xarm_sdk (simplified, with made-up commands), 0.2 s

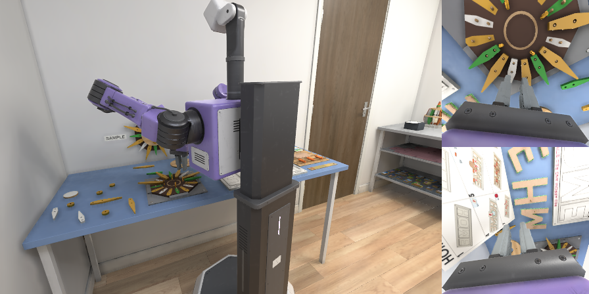R 400 -211 197, 0 0 -100, -97 26 0, 21. L 361 80 55, 0 0 -100, 85 53 0, 21. Base. Camera -527 516 455, 76 -58 -29, -62 -79 -2
right.set_servo_cartesian([399.6, -210.8, 197.2, 179.8, 0.0, -105.0])
right.set_gripper_position(190)
left.set_servo_cartesian([360.6, 79.9, 55.2, -180.0, 0.2, 121.8])
left.set_gripper_position(193)
base.move(0.0, 0.0, 0.0)

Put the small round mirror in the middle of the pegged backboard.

right.set_servo_cartesian([399.2, -210.1, 197.1, 179.7, -0.1, -105.0])
left.set_servo_cartesian([381.2, 138.8, 68.1, -180.0, 0.2, 130.3])
